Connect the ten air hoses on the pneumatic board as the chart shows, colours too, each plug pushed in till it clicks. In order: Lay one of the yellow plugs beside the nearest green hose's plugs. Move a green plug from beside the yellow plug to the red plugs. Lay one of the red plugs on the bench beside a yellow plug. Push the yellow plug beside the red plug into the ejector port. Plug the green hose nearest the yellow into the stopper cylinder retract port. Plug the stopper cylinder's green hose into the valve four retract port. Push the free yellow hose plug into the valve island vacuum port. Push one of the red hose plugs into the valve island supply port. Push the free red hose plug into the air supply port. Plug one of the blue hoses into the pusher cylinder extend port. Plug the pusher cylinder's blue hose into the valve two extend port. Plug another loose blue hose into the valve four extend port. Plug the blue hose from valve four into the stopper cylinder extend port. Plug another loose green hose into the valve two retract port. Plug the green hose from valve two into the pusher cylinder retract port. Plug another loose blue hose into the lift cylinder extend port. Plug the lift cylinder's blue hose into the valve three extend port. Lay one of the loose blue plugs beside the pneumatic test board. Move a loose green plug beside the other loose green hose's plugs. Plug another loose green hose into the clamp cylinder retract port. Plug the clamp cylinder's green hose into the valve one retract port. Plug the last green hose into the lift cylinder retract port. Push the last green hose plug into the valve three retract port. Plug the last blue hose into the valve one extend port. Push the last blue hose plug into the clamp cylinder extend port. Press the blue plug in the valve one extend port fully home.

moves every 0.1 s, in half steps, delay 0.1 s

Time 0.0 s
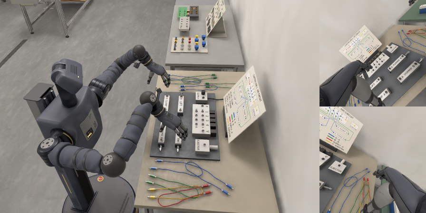C541 R501731471500600500596500473096t515488623i521606624m504606625r487607622l472604602e442707408 L482735572500600500404500527096t515512623i521394624m504394625r487393622l472396602e419736629

hold
R500494500 L500494500
R500482500e500482500 L500482500e500482500
R499466498e500466500 L500466500e500466500
R499452498e500456500 L499452498e502456499
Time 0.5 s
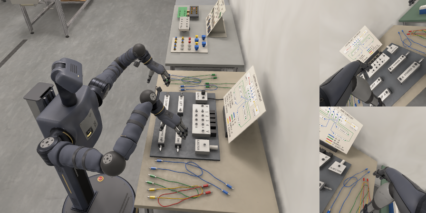C541 R501728471500600500596500473096t515488623i521606624m504606625r487607622l472604602e442705408 L482732572500600500404500527096t515512623i521394624m504394625r487393622l472396602e420734629

R499448498e498452501 L497448500e503452500
R500456500e500456500 L500456500e500456500
R500462500e500460500 L500462500e500460500
R500462500e500462500 L500460500e500460500
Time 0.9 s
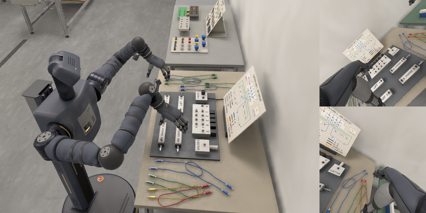C541 R501719471500600500596500473096t515488623i521606624m504606625r487607622l472604602e442695408 L482722572500600500404500527096t515512623i521394624m504394625r487393622l472396602e420724629

R500462500e500464500 L500462500e500462500
R500472500e502468499 L499472498e497470500
R500488500e500482497 L499488498e494484499
L500498500
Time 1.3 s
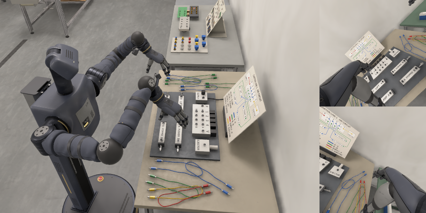C541 R501711471500600500596500473096t515488623i521606624m504606625r487607622l472604602e442687408 L481714572500600500404500527096t515512623i521394624m504394625r487393622l472396602e420716629

R500500500
hold
hold
hold
B500500505
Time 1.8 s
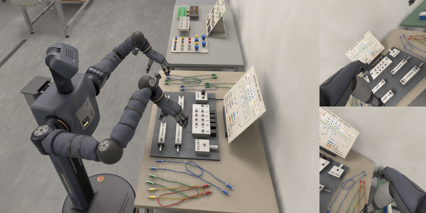C541 R501711471500600500596500473096t515488623i521606624m504606625r487607622l472604602e442687408 L482715572500600500404500527096t515512623i521394624m504394625r487393622l472396602e419716629

B500500515
B500500527
L498500504 B500500537
B500500546
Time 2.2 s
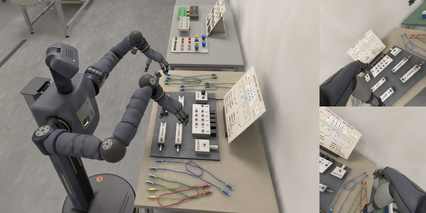C541 R502711476500600500597500477096t515488623i521606624m504606625r487607622l472604602e446687411 L479715576500600500403500523096t515512623i521394624m504394625r487393622l472396602e414715631

R500500503 B500500555
R500500503 B500500562
L498500501 B500500568
B500500573
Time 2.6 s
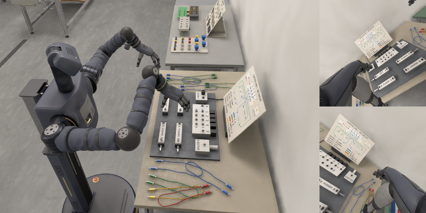C541 R504711498500600500600500493096t515488623i521606624m504606625r487607622l472604602e459687425 L465715593500600500400500507096t515512623i521394624m504394625r487393622l472396602e392716636

R498498501 B500500577
B500500579
L497498500 B500500579
B500500578
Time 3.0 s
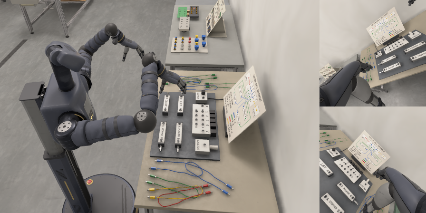C541 R500711530500600500599500516096t515488623i521606624m504606625r487607622l472604602e474687448 L441715614500600500401500484096t515512623i521394624m504394625r487393622l472396602e361716639

B500500576
B500500572
B500500567
L502500499 B500500560
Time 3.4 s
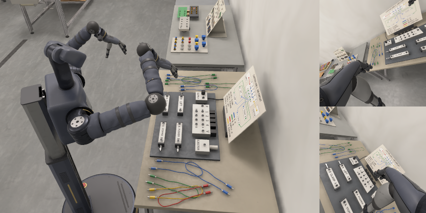C541 R490711560500600500593500538096t515488623i521606624m504606625r487607622l472604602e483687474 L412715627500600500407500462096t515512623i521394624m504394625r487393622l472396602e329716633

R500500497 B500500552
B500500542
B500500533
R503500498 L503498498 B500500523
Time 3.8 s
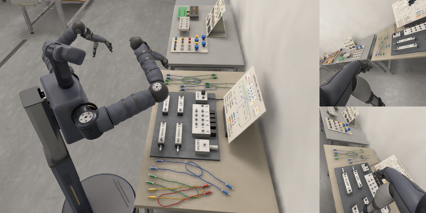C541 R478711579500600500585500552096t515488623i521606624m504606625r487607622l472604602e485687493 L391715633500600500415500448096t515512623i521394624m504394625r487393622l472396602e308716626

B500500512
R502500496 L504500499 B503500503
B513500500
B528500500
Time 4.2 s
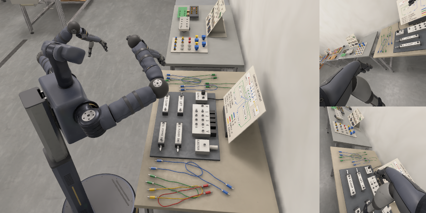C541 R475711583500600500583500556096t515488623i521606624m504606625r487607622l472604602e486687498 L386715634500600500417500444096t515512623i521394624m504394625r487393622l472396602e303716623

R509504506 L508502504 B541500500
B551500500
B557500500
B560500501
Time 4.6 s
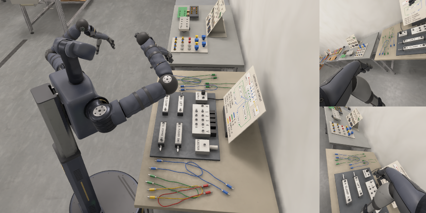C541 R489711593500600500583500556096t515488623i521606624m504606625r487607622l472604602e499687507 L399715643500600500417500444096t515512623i521394624m504394625r487393622l472396602e316716632

B558500501
B553500501
B544500500
B531500500
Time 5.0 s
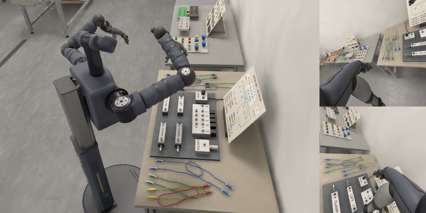C541 R510711607500600500583500556096t515488623i521606624m504606625r487607622l472604602e520687522 L420715657500600500417500444096t515512623i521394624m504394625r487393622l472396602e336715646

B517500500
B505500498
B500500491
B499500480
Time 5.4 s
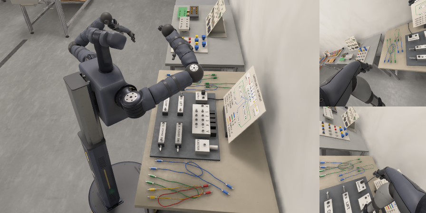C541 R518712612500600500583500556096t515488623i521606624m504606625r487607622l472604602e527687526 L428715663500600500417499444096t515512623i521394624m504394625r487393622l472396602e344715651

B500500468
R510504500 B500500458
L507500500 B500500450
B500500443
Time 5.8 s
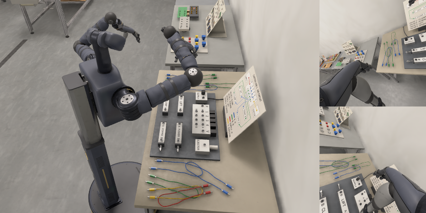C541 R524711602500600500587500549096t515488623i521606624m504606625r487607622l472604602e527687516 L439715660500600500413500451096t515512623i521394624m504394625r487393622l472396602e355716656

R496498495 B500500436
B500500429
R502500499 B500500425
L503500498 B500500422
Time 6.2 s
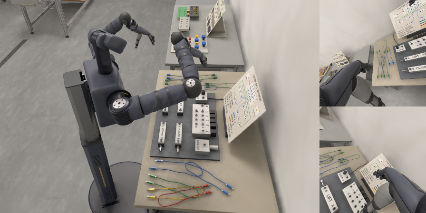C541 R535711578500600500595500531096t515488623i521606624m504606625r487607622l472604602e522687493 L463714652500600500405500469096t515512623i521394624m504394625r487393622l472396602e380715664

B500500421
B500500421
B500500422
B500500424
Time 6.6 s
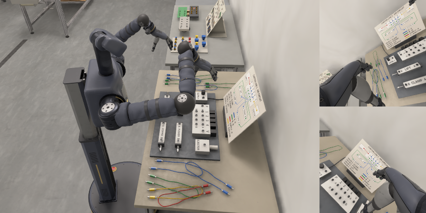C541 R544711551500600500599500511096t515488623i521606624m504606625r487607622l472604602e511687468 L488715638500600500401500489096t515512623i521394624m504394625r487393622l472396602e413715667

B500500429
B500500435
B500500442
B500500450
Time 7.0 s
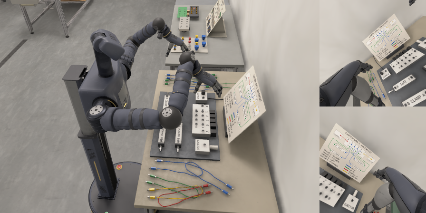C541 R545711520500600500599500489096t515488623i521606624m504606625r487607622l472604602e495687447 L511715617500600500401500512096t515512623i521394624m504394625r487393622l472396602e443715663

B500500459
L500500503 B500500468
R500500503 B500500478
L498500504 B500500489
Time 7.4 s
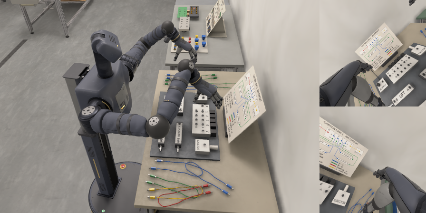C541 R542711499500600500596500473096t515488623i521606624m504606625r487607622l472604602e484687436 L523715600500600500404500527096t515512623i521394624m504394625r487393622l472396602e461715657

R501500504
hold
hold
hold
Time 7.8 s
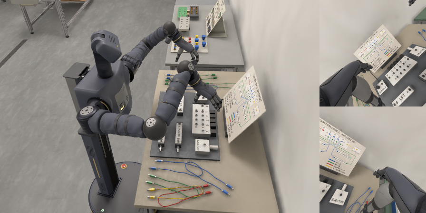C541 R542711497500600500596500472096t515488623i521606624m504606625r487607622l472604602e482687435 L524715599500600500404500529096t515512623i521394624m504394625r487393622l472396602e463715656

hold
hold
Ri499500500m500491500r500498500
Ri497500500m500470494r500475500l501490505
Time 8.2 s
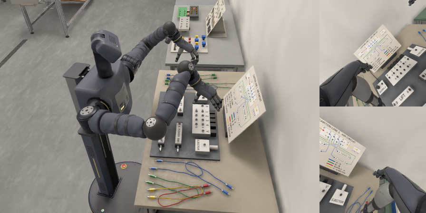C541 R542711497500600500596500472096t515488623i521606624m504606625r487607622l472604602e483687435 L524715599500600500404500529096t515512623i521394624m504394625r487393622l472396602e463715656

Ri495500500m501448474r501445484l504460505
Ri495500500m502450454r502442458l507438483
Rm502471458r502464447l506449456
Rr501489464l503477457
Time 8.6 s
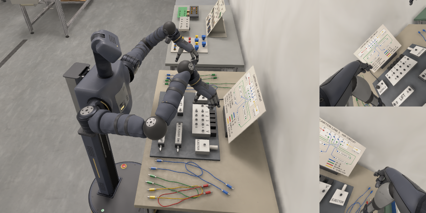C541 R542711497500600500596500472076t515488623i516605624m505552599r488551604l476561606e483687435 L524715599500600500404500528096t515512623i521394624m504394625r487393622l472396602e463715656

Rr501499486l500499477
Rm500500498r501500496l500501494
Rl501500498
Rl501500498
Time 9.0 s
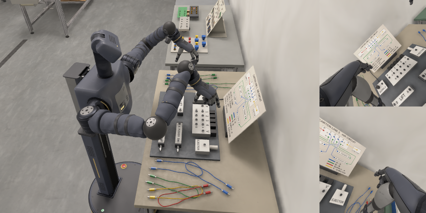C541 R542711497500600500596500472072t515488623i515605624m506544575r490541567l479539563e483687435 L524715599500600500404500528096t515512623i521394624m504394625r487393622l472396602e463715656

Li499500500m500508500r500503501
Rl500500498 Li497500500m500530494r500525500l501510505
Li495500500m501553474r501555484l504540505
Rl500500499 Li495500500m502550454r502558458l507562483
Lm502529458r502536446l506551456
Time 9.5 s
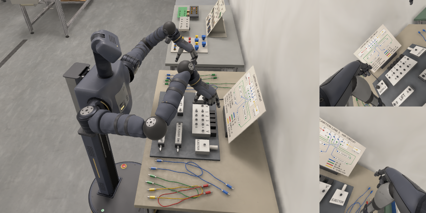C541 R542711497500600500596500472072t515488623i515605624m506544575r491541566l479539560e483687435 L524715599500600500404500528086t515512623i518395624m504428617r488424620l473411609e463715656

Lr501512463l503523457
Lr501501486l500502477
Lm500500498r500500497l500499494
Ll501500498
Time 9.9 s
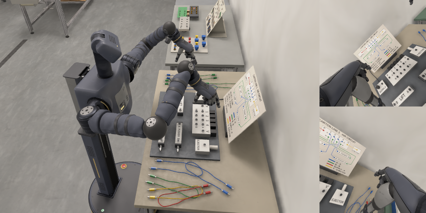C541 R542711497500600500596500472072t515488623i515605624m506544575r491541566l479539560e483687435 L524715599500600500404500528072t515512623i515395624m506457575r490460568l479462564e463715656

Lr500500499l501500498
hold
Ll500500498
hold
hold
Ll500499499
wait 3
R498502504503500500500
R494508509510498503500
